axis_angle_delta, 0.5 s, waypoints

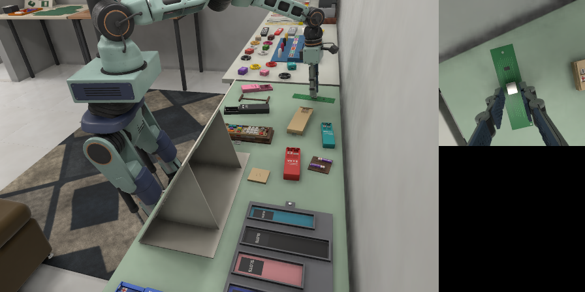R 692 267 40, 11 -4 -99, -31 -95 0, 30. Base. Camera 472 -951 588, -13 82 -56, 99 11 -6

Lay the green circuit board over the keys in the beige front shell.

position: 0.2 -0.1 -1.4; rotation: 0.49 -0.69 0.53 0.1
base: 0.0 0.0 0.0
